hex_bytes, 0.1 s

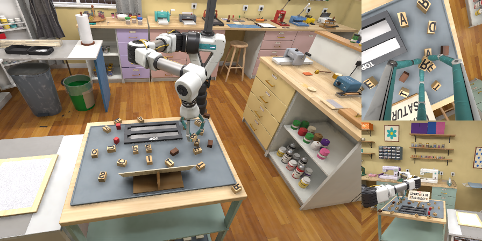R 90 645 684, 15 98 12, 74 -3 -68, 27, tips 0 -7 199, 23 13 200, -22 13 200. Base. Camera 721, 4 63 78, 100 -6 0

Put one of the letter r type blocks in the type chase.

83E72980287683C600EEE800800800800800800800800800800800800
